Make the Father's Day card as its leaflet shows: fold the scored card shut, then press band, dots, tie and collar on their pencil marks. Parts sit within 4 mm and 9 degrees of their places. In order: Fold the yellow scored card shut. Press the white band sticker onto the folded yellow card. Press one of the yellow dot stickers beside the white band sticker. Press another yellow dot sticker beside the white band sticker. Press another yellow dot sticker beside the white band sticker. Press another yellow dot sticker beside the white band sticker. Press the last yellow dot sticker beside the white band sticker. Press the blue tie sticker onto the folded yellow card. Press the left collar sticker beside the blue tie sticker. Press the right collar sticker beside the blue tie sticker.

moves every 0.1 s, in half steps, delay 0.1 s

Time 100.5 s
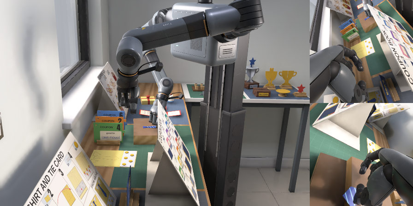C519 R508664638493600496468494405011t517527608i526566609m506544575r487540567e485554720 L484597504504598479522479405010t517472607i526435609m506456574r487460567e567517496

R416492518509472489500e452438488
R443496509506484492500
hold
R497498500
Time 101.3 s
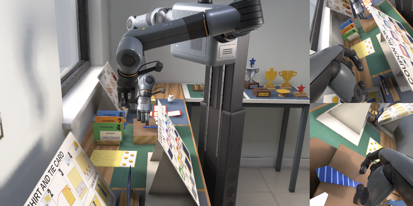C519 R495663642500600500484500401011t517527608i526566609m506544575r487540567e479546718 L484597504504598479522479405010t517472607i526435609m506456574r487460567e567517496

R500528503
R500522503
R500512500
R500504500
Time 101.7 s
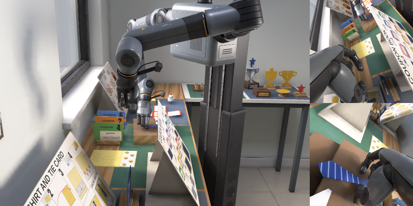C519 R495669642500600500485500401011t517527608i526566609m506544575r487540567e479550718 L484597504504598479522479405010t517472607i526435609m506456574r487460567e567517496

hold
Ri500499501
Rt500503500i500498501
Rt500505500i499496500
R499502502i499495500
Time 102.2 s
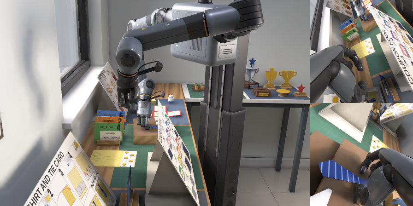C519 R495669642500600500485500401011t517527608i526565609m506544575r487540567e479550717 L484597504504598479522479405010t517472607i526435609m506456574r487460567e567517496

R500500503
Rt500497500i499495500
Ri499495500
Ri499495500
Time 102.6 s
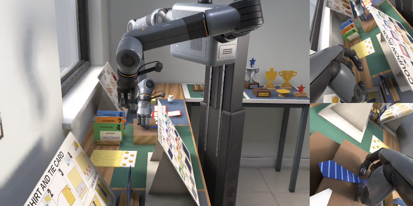C519 R495669642500600500485500401004t517531608i525560609m506544575r487540567e479550718 L484597504504598479522479405010t517472607i526435609m506456574r487460567e567517496

Ri499495500
Ri499495500
Ri500499500
Rt501503499i500498498m500500499r500500499
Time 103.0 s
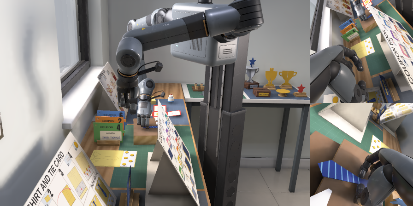C519 R495669642500600500485500401005t517528608i525555609m506544575r487540567e479550718 L484597504504598479522479405010t517472607i526435609m506456574r487460567e567517496

R500496503t501504499i500497498m500500497r500500497
R500490503i500497498
R500482500t500503499i500497499m500500497r500500497
R498472493500498500500t500503499i500497499m500500497r500500497
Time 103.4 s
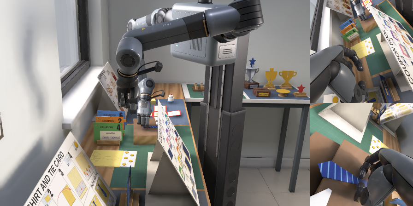C519 R495668642500600500485500401001t518531607i524552608m506544572r487540564e479549718 L484597504504598479522479405010t517472607i526435609m506456574r487460567e567517496

R490458465503492500500t499505501i500499502m500500503r500500503
R481446436504484498500t499505502
R473440424504478498500t500504501
R465436428504476501500t500505500
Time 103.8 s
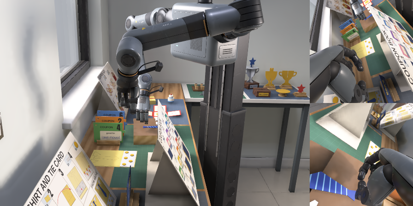C519 R493659635500600502491502400000t517535607i524551609m506544573r487540565e476545716 L484597505504598479522479405010t517472607i526435609m506456574r487460567e567517496

R461436438503476503500t500505500
R457438445502476504500t500505500
R452438451499474504500t501501499i500498498
R447440457499474504500t501501499i500496498m500500498r500500498
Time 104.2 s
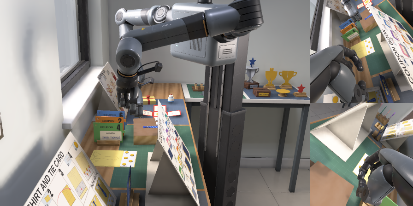C519 R485645621498600505511505401000t517540608i524552610m506544575r487540566e464535706 L484597504504598479522479405010t517472607i526435609m506456574r487460567e567517496

R442442461496474505500t501501498m500500497r500500497
R435442463493474505500t500502499
R426446466488474505500m500500497r500500497
R418450472485474505500m500500497r500501498
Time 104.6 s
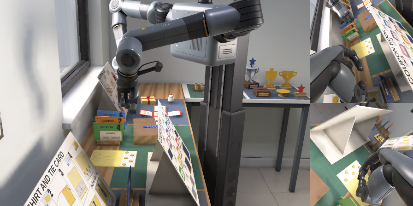C519 R471632613494600502531504405000t517539607i524550609m506544572r487540564e457520697 L484597504504598479522479405010t517472607i526435609m506456574r487460567e567517496

R412462477482476503500r500501498e495476485
R407484476477484502500e496522502
R413514476477496499500e490554502
R435546465483512496500e484572491
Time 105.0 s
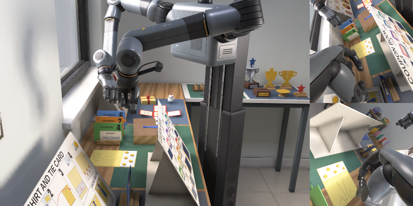C519 R452625607492599486547492412000t517539607i524550609m506544569r487541562e456516694 L484597504504598479522479405010t517472607i526435609m506456574r487460567e567517496

R461570456488524495500e485592490
R484580454495532496500t501502499i500499499
R494580458501536496500
R501578462505536497500
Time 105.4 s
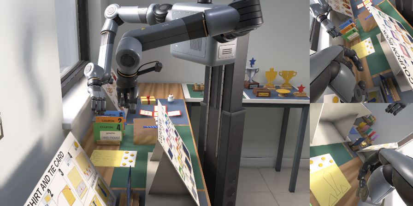C519 R443638597494597478532481407000t517539607i524550609m506544569r487541561e453534691 L484597504504598479522479405010t517472607i526435609m506456574r487460567e567517496

R501578464508534497500t500501499
R499576467510534495500
R499574467512534495500
R499574470514532493500
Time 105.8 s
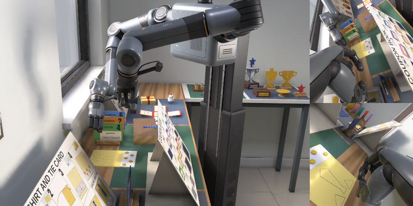C519 R443655589494599485507485401000t517539607i524550609m506544569r487541561e457556689 L484597504504598479522479405010t517472607i526435609m506456574r487460567e567517496

R498574472514532493500
R494572474515532492500
R494560479515526492500
R498530490508514497500t501502500i500498499
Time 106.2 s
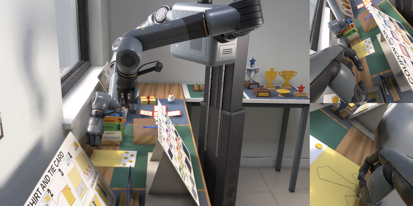C519 R442671583498600496482496402000t517539607i524550609m506544569r487541561e463574681 L484597504504598479522479405010t517472607i526435609m506456574r487460567e567517496

R500508497
hold
Rt501502499
hold
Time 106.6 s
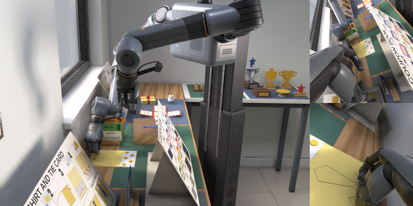C519 R442675581500600500476500403000t517539608i524550609m506544569r487541561e465577678 L484597504504598479522479405010t517472607i526435609m506456574r487460567e567517496

R503498500
R531484510508496499500t500500499i500501499m500500501r500500501
R567466526521490497500t500493500i501508500m500500503r500499503
R588458536524492500500t500489502i502514500m500500505r500499505
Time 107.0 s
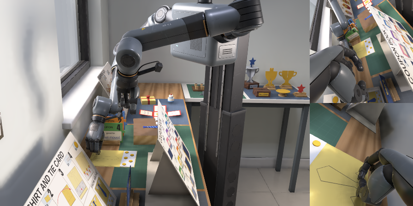C519 R445674582500600502478502403000t517539607i524551609m506544569r487541562e464576679 L484597504504598480522479405010t517472607i526435609m506456574r487460567e567517496

R594460538523496504500t500490501m500500505
R598466539520498507500i501508500m500500503
R600472540516502509500t500497499
R600478543511508512500
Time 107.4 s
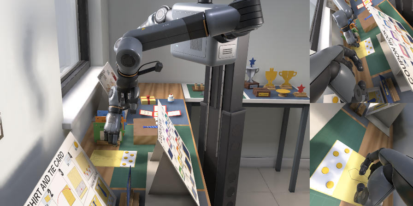C519 R464665591497598518481517403009t517529608i526564609m506544575r487540566e465573687 L484597504504598479522479405010t517472607i526435609m506456574r487460567e567517496

R599482545505510515500
R596488553499510520500e556522545
R594494562492512522500e564514555
R581500575483508520500e566494570
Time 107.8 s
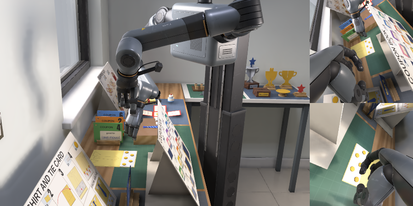C519 R485661601487597522472518406011t517527607i526565609m506544575r487540566e476577696 L484597504504598480522479405010t517472607i526435609m506456574r487460567e567517496

R564506589476502519500e560468580
R540510600471496509500e536434581
R517512606470488498500e508406570
R498514601479480485500e484398547
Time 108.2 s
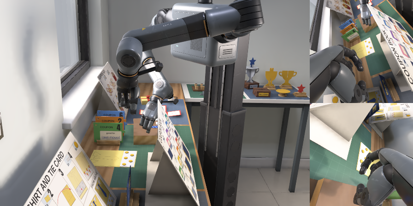C519 R498661619475597505468497405011t517527607i526565609m506544575r487540566e488570713 L484597504504598480522479405010t517472607i526435609m506456574r487460567e567517496

R486512590491478474500e468402525
R479506574505482470500
R479502556515484470500
R487502534513490479500
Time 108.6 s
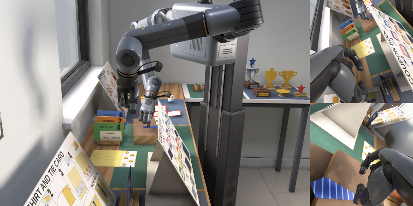C519 R497663638491599494480493402011t517527607i526565609m506544575r487540566e483550720 L484597504504598479522479405010t517472607i526435609m506456574r487460567e567517496

R494500513505496491500
hold
hold
R500518503500502500500
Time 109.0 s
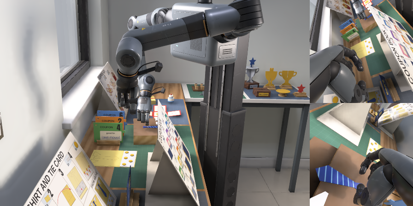C519 R495663642500600499485499401011t517527607i526565609m506544575r487540566e480546719 L484597504504598479522479405010t517472607i526435609m506456574r487460567e567517496

R499534504498504499500
R499532504
R499524502
R499512502
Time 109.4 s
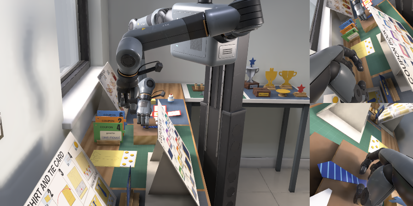C519 R495668643500600498483499401011t517527607i526565609m506544575r487540566e481550719 L484597504504598479522479405010t517472607i526435609m506456574r487460567e567517496

Rt500500501i500500501
hold
Rt500501501
Rt501504500i500497500m500500497r500500498
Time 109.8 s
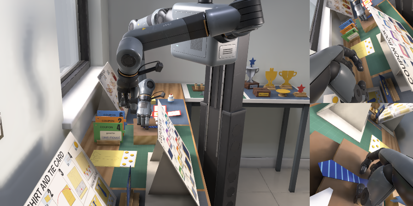C519 R495669643501600498483499401010t517528607i526565608m506544575r487540566e481551718 L484597504504598479522479405010t517472607i526435609m506456574r487460567e567517496

R499504502i500497499r500500497
R500502500m500500497
Rm500500497r500500497
Ri500499500m500500497r500500497
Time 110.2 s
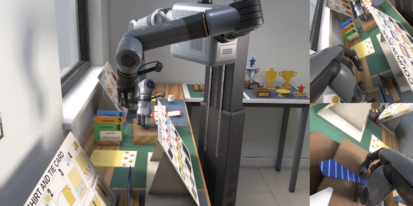C519 R495669643501600499483499401007t518530606i525562607m506544572r487540564e481551719 L484597504504598479522479405010t517472607i526435609m506456574r487460567e567517496

Rt500502500m500500497
Rt500502500m500500497r500500497
Rt500503500i500499500m500500497
Rm500500497r500501498
Ri500499500
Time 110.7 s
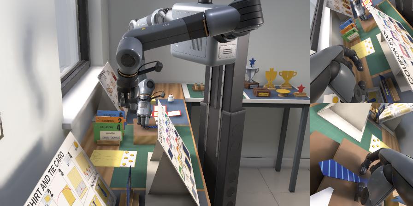C519 R495669643501600499483499401005t518531606i525562607m506544567r487540560e481551719 L484597504504598479522479405010t517472607i526435609m506456574r487460567e567517496

R498500499i500499500r500501499
Rt500502500i500499500r500501499
Rt500502500i500498500
Rt500502500
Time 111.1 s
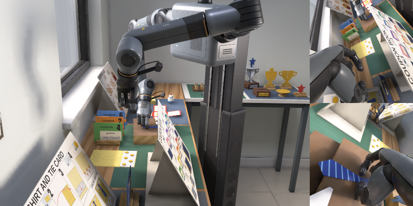C519 R495669643501600499483499401003t518533606i525560607m506544566r487542558e481551719 L484597504504598479522479405010t517472607i526435609m506456574r487460567e567517496

Rt500502500
Rt500502500i500499500
Ri500498500
R500500500t500502500
hold
R500500500
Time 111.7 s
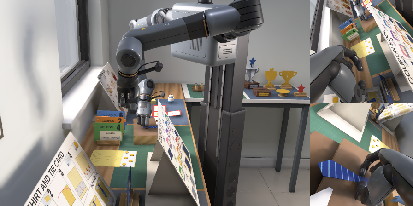C519 R495669643500600499483499401001t518534607i525559608m506544565r487542558e481551719 L484597504504598479522479405010t517472607i526435609m506456574r487460567e567517496

Rm500500501r500500501
Ri500499500r500500502
Rm500500502r500499502
Rm500500502r500499502
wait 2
Rm500500501
R500500500
R500498500
hold
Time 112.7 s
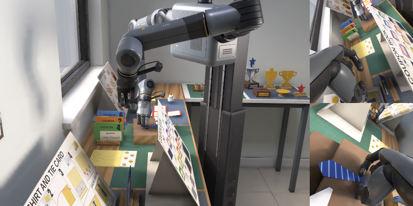C519 R495669643500600499483499401001t518534607i525559608m506544569r487541561e481550719 L484597504504598479522479405010t517472607i526435609m506456574r487460567e567517496

R500498500i500498499
R500494500
R500490500
R500486500
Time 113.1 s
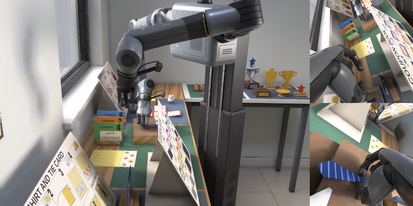C519 R495668643500600499483499401001t517534607i525559608m506544569r487541561e481550719 L484597504504598479522479405010t517472607i526435609m506456574r487460567e567517496

R501484498
R503488500
hold
R500500500
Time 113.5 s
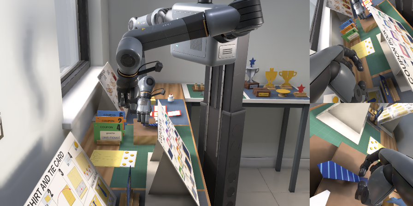C519 R495665643500600499483499401001t517534607i525559608m506544569r487541561e481547719 L484597504504598479522479405010t517472607i526435609m506456574r487460567e567517496

hold
hold
R504496501507500498500
R510492503514500493500
R512492505516500490500
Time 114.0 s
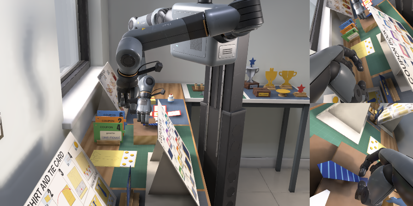C519 R495665643501600501483501401001t517534607i525559608m506544569r487541561e481547719 L484597504504598479522479405010t517472607i526435609m506456574r487460567e567517496

R510492501518498489500
R505482485519492487500
R499470470520486486500
R488458450516480487500e438476447
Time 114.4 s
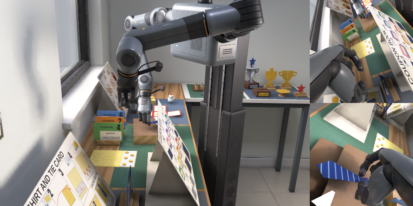C519 R498662643510599514487516402001t517534607i525559608m506544569r487541561e474544715 L484597504504598479522479405010t517472607i526435609m506456574r487460567e567517496

R478448431511474491500e443476446
R471444420504472493500t501502500i500497499m500500499e446476440
R463446413497472495500t501503499r500500499
R456450413490476497500m500500498r500501499
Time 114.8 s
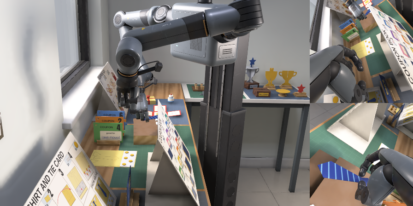C519 R493652630513596525507524403000t517534607i525558608m506544569r487541561e461539703 L484597504504598479522479405010t517472607i526435609m506456574r487460567e567517496

R452452412484480497500
R449458412480482499500r500501499
R445460414477484499500
R442464417474490499500
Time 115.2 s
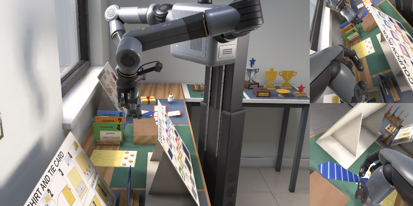C519 R483642610511598517524514404000t517534607i525558609m506544567r487542560e452532690 L484597504504598479522479405010t517472607i526435609m506456574r487460567e567517496

R440470417472494499500
R434482420469498500500t501502499r500499501
R427492425466502500500i500498499m500500501
R427510435467510501500
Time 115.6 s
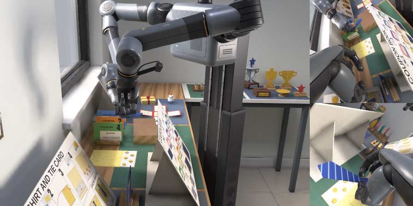C519 R469636591511599497530494405000t517534607i525558609m506544567r487542559e448527679 L484597504504598479522479405010t517472607i526435609m506456574r487460567e567517496

R426530448471520504500t501503499r500500501
R435548468479526506500i500497499
R445562487489530509500i500497498r500500499
R454574498499532510500t501504499i500496498m500500499
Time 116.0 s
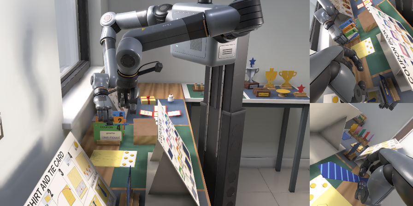C519 R455641577508596475519474405000t518534607i525558609m506544568r487541561e450544681 L484597504504598479522479405010t517472607i526435609m506456574r487460567e567517496

R458582509509534508500m500500498
R466586515516536503500r500501499
R472588521523534501500r500501499
R478586523528530498500
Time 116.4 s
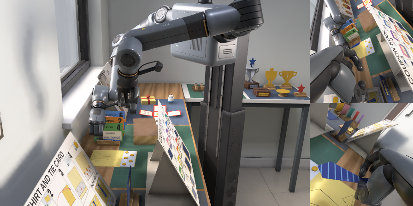C519 R445660577498598481493481402000t518534608i525558608m506544566r487542559e467576686 L484597504504598479522479405010t517472607i526435609m506456574r487460567e567517496

R482582521528526495500
R489564517525520495500
R494532510
hold
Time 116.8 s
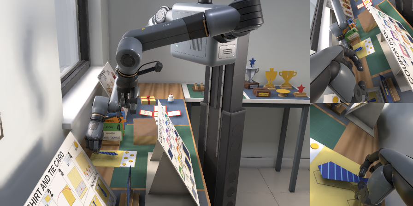C519 R442675581500600499477500403000t518534608i525558608m506544566r487542558e471583680 L484597504504598479522479405010t517472607i526435609m506456574r487460567e567517496

R502500504t501503498i500498499e497496500
R503500500t500503498m500500501r500499501 L502498501
Rm500500502r500499502
hold
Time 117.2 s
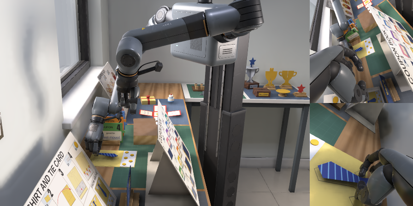C519 R442675581500600500477500403000t517534608i525558608m506544566r487542559e471583680 L484597504504598479522479405010t517472607i526435609m506456574r487460567e567516496

R502506504500502500500m500500502
R505520510500508500500 L500500500
R505530510500510500500
R503528505
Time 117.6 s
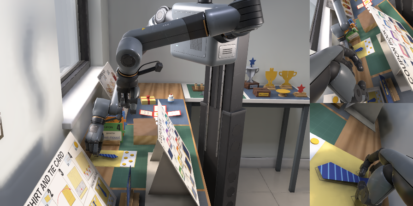C519 R442677582500600500474500403000t517534608i525558608m506544568r487541560e473584680 L484597504504598479522479405010t517472607i526435609m506456574r487460567e567516496

R502518501
hold
hold
R500508500
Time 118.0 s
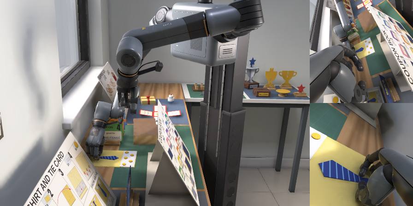C519 R443681582500600500472500404000t517534607i525558608m506544568r487541560e475587679 L484597504504598479522479405010t517472607i526435609m506456574r487460567e567516496

Rt501502500
Rt500501500i500499500
Rt500500501i500501500
R502504501t500499500i500502500
R500502503t500498500i500503500
Rt500496501i500503501
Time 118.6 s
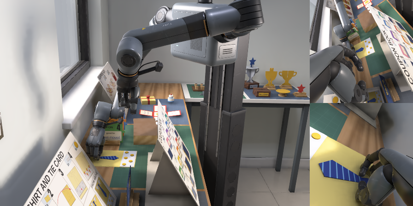C519 R443681582500600500472500404001t517534606i525559608m506544568r487541560e475587678 L484597504504598479522479405010t517472607i526435609m506456574r487460567e567517496

R500500500t500493501i500506501m500500501r500500501
R502498501t500493501i500507501m500500504r500499503
R502498501t501493501i501507501m500500505r500499505
R500494500t500498501
